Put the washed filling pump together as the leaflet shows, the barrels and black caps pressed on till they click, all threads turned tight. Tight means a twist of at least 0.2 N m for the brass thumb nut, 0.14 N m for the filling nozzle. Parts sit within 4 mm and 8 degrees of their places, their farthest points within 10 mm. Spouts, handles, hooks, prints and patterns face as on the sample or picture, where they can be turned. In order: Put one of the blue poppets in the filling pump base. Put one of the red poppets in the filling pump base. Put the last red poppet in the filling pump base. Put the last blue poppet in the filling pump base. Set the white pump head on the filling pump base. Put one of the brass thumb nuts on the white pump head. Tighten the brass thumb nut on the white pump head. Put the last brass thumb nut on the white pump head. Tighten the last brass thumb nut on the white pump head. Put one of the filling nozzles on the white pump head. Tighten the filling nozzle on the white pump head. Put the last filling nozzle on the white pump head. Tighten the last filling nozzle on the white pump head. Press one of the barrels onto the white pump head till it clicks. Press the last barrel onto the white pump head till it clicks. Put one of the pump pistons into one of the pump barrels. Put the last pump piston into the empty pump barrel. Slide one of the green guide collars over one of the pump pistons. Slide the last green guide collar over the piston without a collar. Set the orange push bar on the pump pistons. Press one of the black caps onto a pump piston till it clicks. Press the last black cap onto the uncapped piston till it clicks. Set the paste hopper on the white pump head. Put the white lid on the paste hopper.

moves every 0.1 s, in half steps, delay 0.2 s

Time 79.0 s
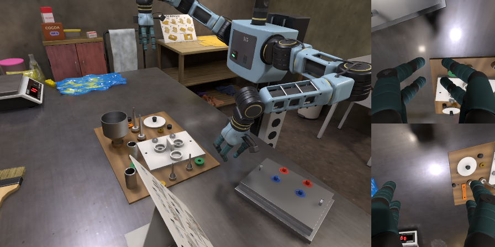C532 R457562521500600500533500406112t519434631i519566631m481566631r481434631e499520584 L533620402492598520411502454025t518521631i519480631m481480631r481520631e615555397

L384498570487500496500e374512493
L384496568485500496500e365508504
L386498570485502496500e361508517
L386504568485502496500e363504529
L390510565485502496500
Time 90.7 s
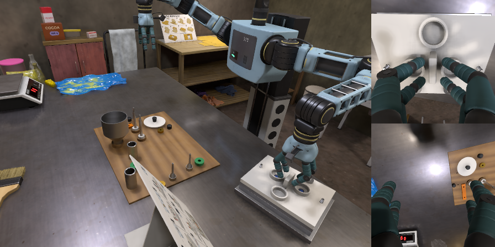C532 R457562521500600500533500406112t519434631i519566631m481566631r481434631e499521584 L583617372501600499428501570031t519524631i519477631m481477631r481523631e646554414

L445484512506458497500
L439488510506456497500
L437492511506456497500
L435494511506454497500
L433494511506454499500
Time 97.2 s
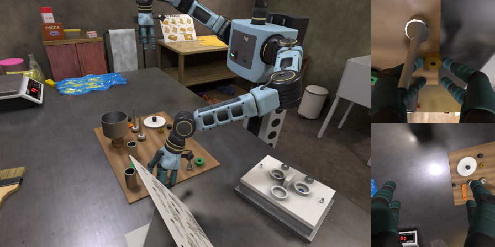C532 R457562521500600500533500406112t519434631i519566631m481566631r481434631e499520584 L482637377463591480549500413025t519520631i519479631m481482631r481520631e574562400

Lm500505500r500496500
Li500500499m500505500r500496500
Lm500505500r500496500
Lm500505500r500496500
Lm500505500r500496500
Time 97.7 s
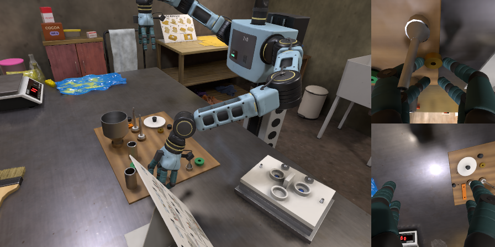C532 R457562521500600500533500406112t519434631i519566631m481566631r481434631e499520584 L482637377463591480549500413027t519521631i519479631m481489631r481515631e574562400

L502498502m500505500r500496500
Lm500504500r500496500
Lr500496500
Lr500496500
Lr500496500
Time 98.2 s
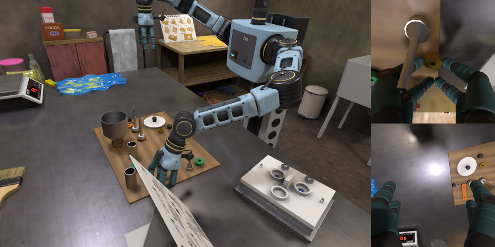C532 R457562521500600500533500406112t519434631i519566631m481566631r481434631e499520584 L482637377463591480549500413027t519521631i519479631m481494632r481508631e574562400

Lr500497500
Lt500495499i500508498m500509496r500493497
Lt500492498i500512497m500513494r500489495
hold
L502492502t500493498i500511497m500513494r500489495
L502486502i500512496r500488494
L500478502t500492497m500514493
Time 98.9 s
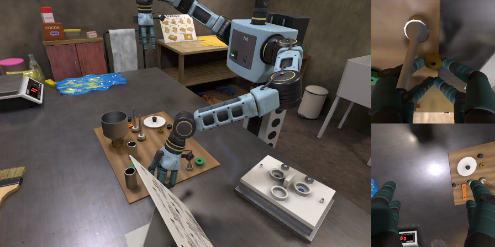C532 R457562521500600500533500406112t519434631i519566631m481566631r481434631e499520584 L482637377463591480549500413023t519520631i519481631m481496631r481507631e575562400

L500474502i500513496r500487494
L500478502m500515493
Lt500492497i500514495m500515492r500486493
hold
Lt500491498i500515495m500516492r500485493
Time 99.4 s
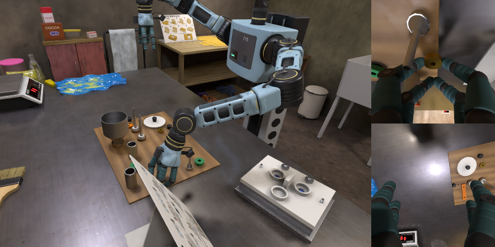C532 R457562521500600500533500406112t519434631i519566631m481566631r481434631e499520584 L482633376463591480549500413022t519519630i519481631m481496631r481507631e575561400

Li500516494m500516491r500485492
L503494504500502500500t500491497m500517491r500484492
L506470503500510500500t500490497i500517494
L515442504500518500500m500518490r500483491
L534418510500530500500i500518493
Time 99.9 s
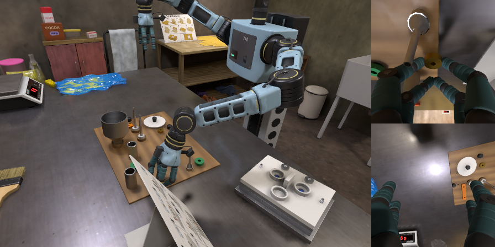C532 R457562521500600500533500406112t519434631i519566631m481566631r481434631e499520584 L482632377463591480547500412022t519519630i519481631m481496631r481507631e576560399

L556412515500538500500t500489496i500519492m500519489r500481490
L583422519502544500500t500487495i500521491m500522487r500479488
L604438522502546500500t500485495i500523490m500524486r500477487
L620456524502546500500t500485494i500524489m500524485r500477486
L629470527502546500500
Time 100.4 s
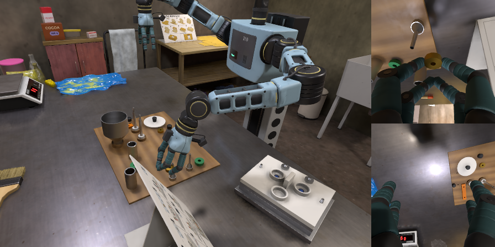C532 R457562521500600500533500406112t519434631i519566631m481566631r481434631e499520584 L496615379458591491521500402022t519519630i519481631m481497631r481507631e594555395

L633484528502544498500
L633492528502540498500e619498526
L635498528502538498500e614502535
Re497506496 L635502526502538498500e611506543
L635502526502538498500e606506552
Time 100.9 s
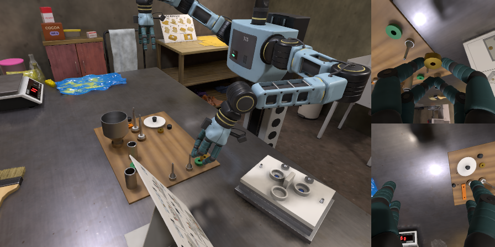C532 R457562521500600500533500406112t519434631i519566631m481566631r481434631e499521584 L521612385458591504492500400021t519518630i519481631m481497631r481507631e622554400

L635504528504538497500e597506558
L635510528504540497500e589504563
L629514527502540498500e582504566
L608524524502538498500e558506553
L581530517502532498500e539500537
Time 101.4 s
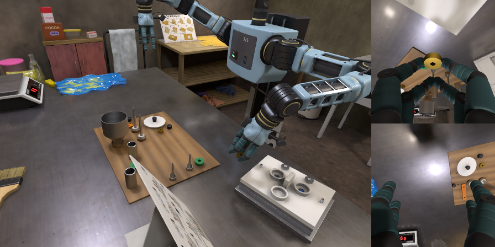C532 R457562521500600500533500406112t519434631i519566631m481566631r481434631e499521584 L551613390461591516464501407021t519518630i519481631m481497631r481507631e644555413

L548524512e517500518
hold
hold
L502500502500502500500
hold
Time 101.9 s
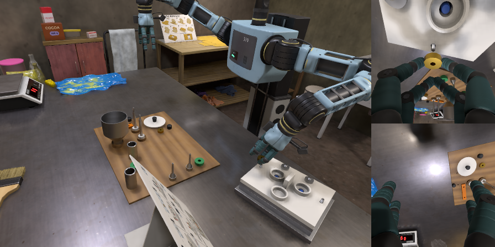C532 R457562521500600500534500406112t519434631i519566631m481566631r481434631e499521584 L564618393465591523448502414021t519518630i519481631m481497631r481507631e649556418

hold
hold
hold
L502502502
L502506502
L504510501498500500500
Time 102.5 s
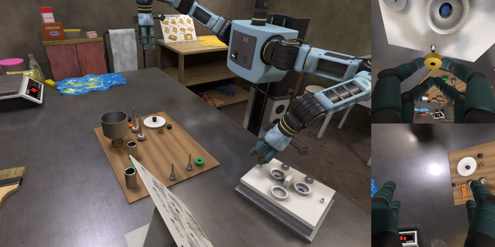C532 R457562521500600500533500406112t519434631i519566631m481566631r481434631e499521584 L565618393465591524448502415021t519518630i519481631m481497631r481507631e649556418

L504512501
L506512501
L504512501
L502512502
L500512502
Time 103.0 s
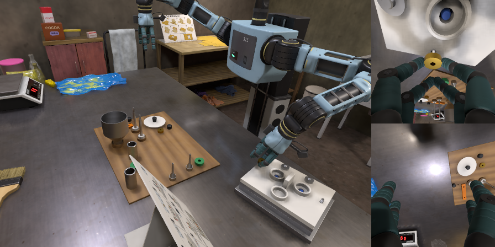C532 R457562521500600500533500406112t519434631i519566631m481566631r481434631e499521584 L565621393465591523448502415021t519518630i519481631m481497631r481507631e649556418

L500512502
L502508502
L500498502
hold
L500498502
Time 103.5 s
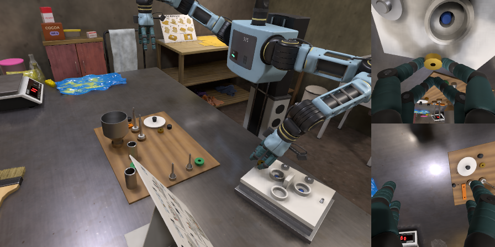C532 R457562522500600500533500406112t519434631i519566631m481566631r481434631e499521584 L565623392465591523448501415021t518519630i519481630m481497631r481507631e649555418

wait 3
Lt500487495i500523490m500523486r500478487
Lt500494498i500511496m500511494r500489495
L500496502t500501500i500499500m500499500r500501500
Lt500502500i500498500m500498500r500502500
Lt500504500i500496500m500496500r500504500
Lt500507501i500494500m500488500r500512500
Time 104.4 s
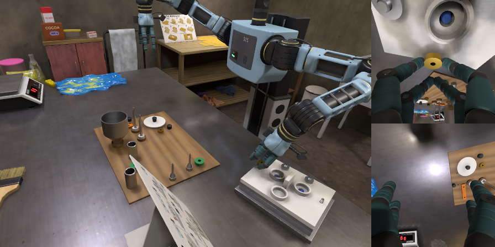C532 R457562521500600500533500406112t519434631i519566631m481566631r481434631e499521584 L565622392465591523448502415025t518520630i519479631m481495632r481509631e649555418

Lt500505501i500494500m500483500r500513500
Lt500500501i500499501
L503498504t500497500i500503500
L507498509498498502500
L508496517
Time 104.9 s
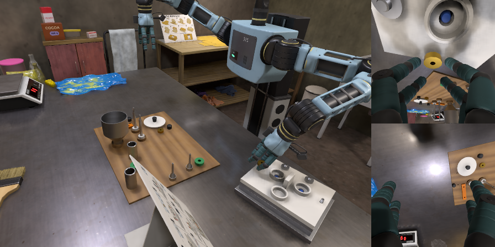C532 R457562521500600500533500406112t519434631i519566631m481566631r481434631e499521584 L565622392465591523448502415033t518524631i519475631m481478632r481522631e649555418

L500496532498498502500
L485498538
L469498506t500495499
L463498467t500493499
L488498457
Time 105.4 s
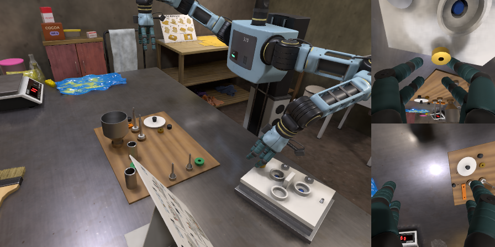C532 R457562521500600500533500406112t519434631i519566631m481566631r481434631e499521584 L563622397464591522449500414032t518525631i519477631m481477632r481523631e650555419

L522500471t500499500e503508504
L541500474t500501500i500501500
L544498470
L544500498i500508499
L542500539i500510499
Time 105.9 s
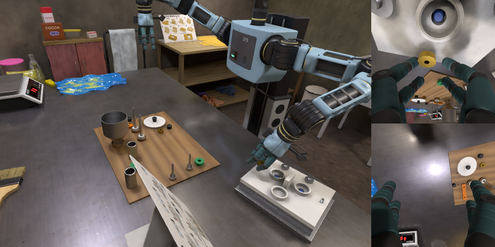C532 R457562522500600500533500406112t519434631i519566631m481566631r481434631e499521584 L566622389464591522449500414035t518522631i519470632m481477632r481523631e649556417

L513500549i500506499
L478498533i500501500
L462498531i500499500e485502482
L459500538e486508484
L457498508t499493499
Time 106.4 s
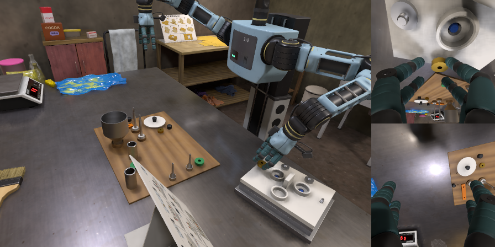C532 R457562521500600500534500406112t519434631i519566631m481566631r481434631e499521584 L567622394464591521449500414033t519528632i519479631m481477632r481523631e651554420

L459498467t500491499
L490498457t500496500
L524500470t501500500
L541500474t500502500
L542498470
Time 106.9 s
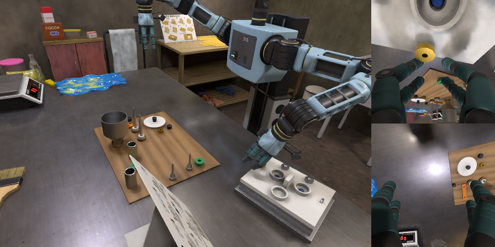C532 R457562521500600500533500406112t519434631i519566631m481566631r481434631e499521584 L562622391464591522449501414031t519521631i519473632m481477632r481523631e647555416

L544500498i500508498e524504527
L542500539i500510498
L513500549i500506499
L478498533i500501500
L462498529i500499500
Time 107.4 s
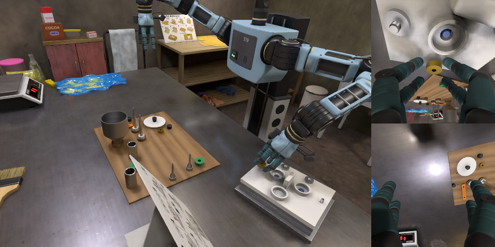C532 R457562521500600500534500406112t519434631i519566631m481566631r481434631e499521584 L570622393464591521449500414029t519524631i519479631m481477632r481523631e653555422

L459498538t499495500
L457498508t499493499
L459498469t500492499
L490498457t500496499e476508475
L524500470t501500500e505510505
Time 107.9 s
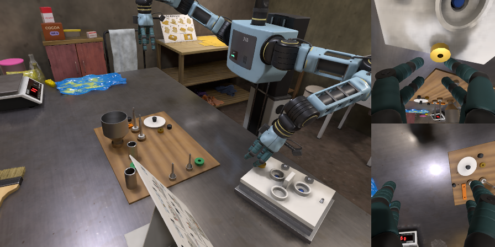C532 R457562522500600500533500406112t519434631i519566631m481566631r481434631e499521584 L560622393464591522449500414027t518521631i519478631m481477632r481523631e648555416

L541500474t500501500
L542498468
L544500498t500501500i500508499
L541500537i500510499
L513500549i500506499
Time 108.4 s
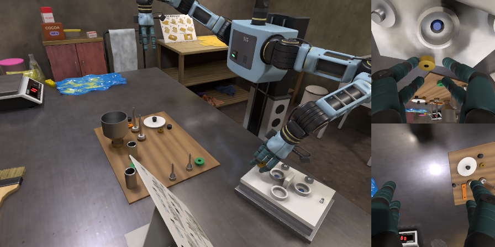C532 R457562521500600500534500406112t519434631i519566631m481566631r481434631e499521584 L569622389464591522449500414030t519522631i519476631m481477632r481523631e649556418

L478498533i500501500
L462498531i500499500e485502482
L459500538e486508484
L459498508t499493499
L461498469t499492499i500499500
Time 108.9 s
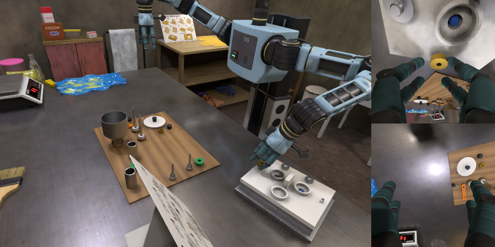C532 R457562521500600500534500406112t519434631i519566631m481566631r481434631e499521584 L564623397464591521449500414033t519527632i519478631m481477632r481523631e651555420

L490498457
L522500471t500499500
L541500474t500501500
L542498470
L544500498i500508499
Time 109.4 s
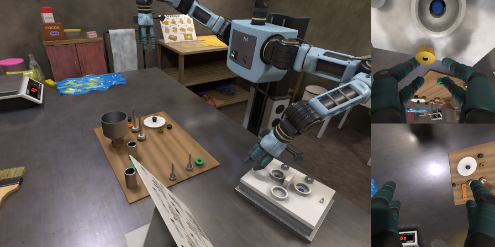C532 R457562522500600500533500406112t519434631i519566631m481566631r481434631e499521584 L565622390464591522449501414035t518521631i519471632m481477632r481523631e648555417

L541500537t500501500i500510498e536498542
L512500547i500506499e524502529
L478496533i500501500
L462496531i500499500
L459500538t499496500
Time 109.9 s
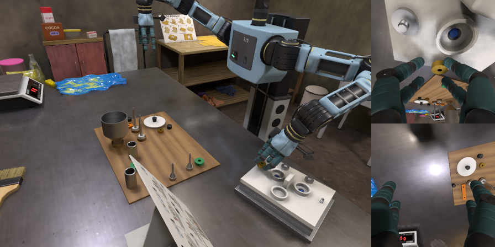C532 R457561521500600500534500406112t519434631i519566631m481566631r481434631e499521584 L569622393464591521449500414031t519526631i519479631m481477632r481523631e652555421

L457500508t499493499i500499500
L459498469t500492499
L490498457
L523500475t501500500
L534500499t500501500e523502523
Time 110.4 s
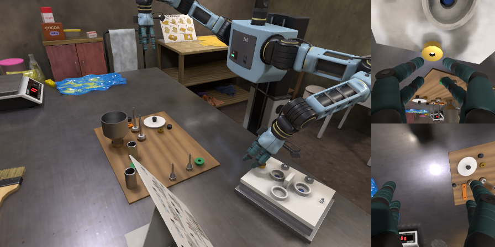C532 R457562522500600500533500406112t519434631i519566631m481566631r481434631e499521584 L560623392464591522449501414027t518521631i519478631m481477632r481523631e646555415

L530498510e521502521
Lt500501500i500505499e512504513
hold
Li500501500
hold
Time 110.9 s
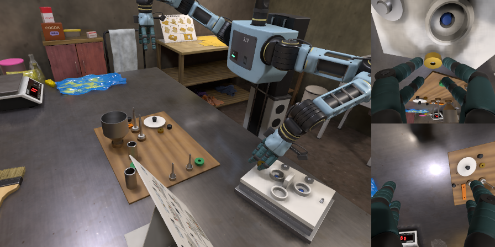C532 R457561521500600500534500406112t519434631i519566631m481566631r481434631e499521584 L565623392464591522449500414029t519522631i519478631m481477632r481523631e650556418

hold
L505498509
L506498517
L498498533
L485498540
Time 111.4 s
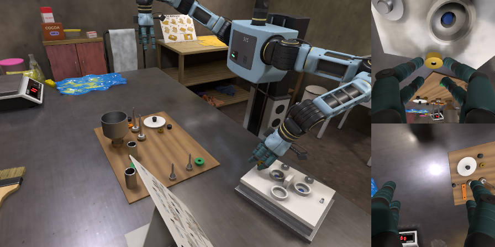C532 R457562521500600500533500406112t519434631i519566631m481566631r481434631e499521584 L566623393464591522449500414030t519524631i519478631m481477632r481523631e650555419

L469498506t500496499
L463498467t500494499
L490498457
L523500473t500499500e505508505
L541498476
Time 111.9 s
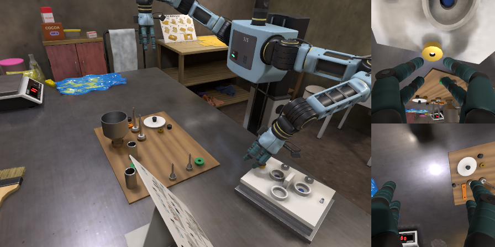C532 R457562521500600500533500406112t519434631i519566631m481566631r481434631e499521584 L561623392464591522449501414029t519522631i519477631m481477632r481523631e646555415

L544498470t500501500
L544500498i500507498
L541500537i500509498
L512500547i500505499
L478498533i500501500
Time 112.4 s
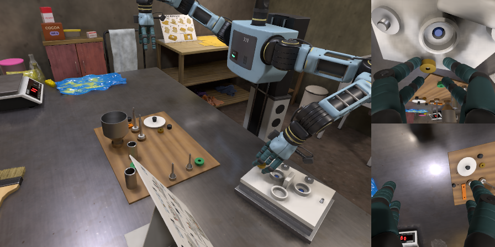C532 R457562521500600500534500406112t519434631i519566631m481566631r481434631e499521584 L569623391464591522449500414030t519523631i519477631m481477632r481523631e651555420

L462498531e483504482
L459500538t499496500e488504484
L457498508t499493499i500499500e476508473
L461498469t499491499
L490498457t500495499
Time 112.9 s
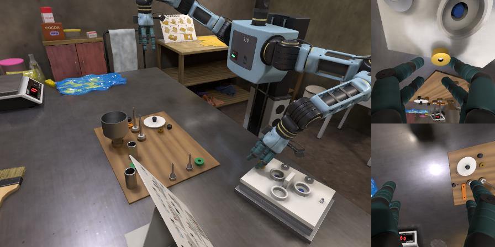C532 R457562521500600500533500406112t519434631i519566631m481566631r481434631e499521584 L563623397464591521449500414031t519525632i519478631m481477632r481523631e650555419

L524500470t500499500
L541500474t500502500
L542498470
L544500498i500508499
L541500537i500509499e536502544
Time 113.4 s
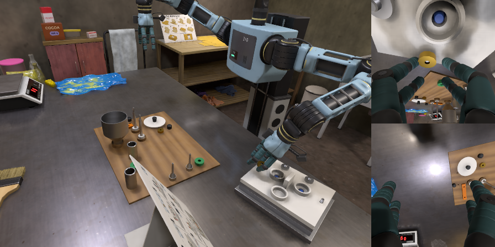C532 R457562522500600500533500406112t519434631i519566631m481566631r481434631e499521584 L567623388464591522449500414034t518522631i519472632m481477632r481523631e649555417

L513500549e524498527
L478496533i500501500e497500496
L460498532i500499500e485500482
L457500538
L457500508t499493499
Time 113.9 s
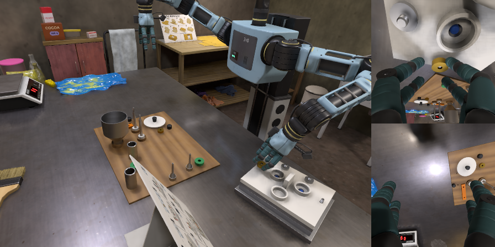C532 R458561521500600500534500406112t519434631i519566631m481566631r481434631e499521584 L567623394464591521449500414033t519528632i519479631m481477632r481523631e651555420

L461498467t500491499
L490498457t500496500
L524498470t501500500
L541498474t500502500
L542498470
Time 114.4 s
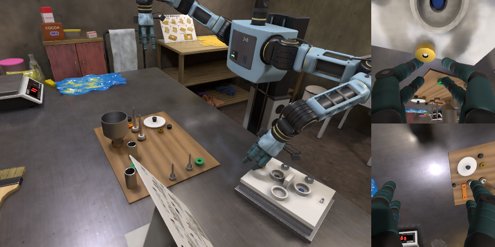C532 R457562521500600500533500406112t519434631i519566631m481566631r481434631e499521584 L562623391464591522449501414031t519521631i519474632m481477632r481523631e647555416

L544500500i500508499e524504527
L542500539i500510498e536504544
L512500547i500506499e524498527
L478498533i500501500e497498496
L462498531i500499500e483500480
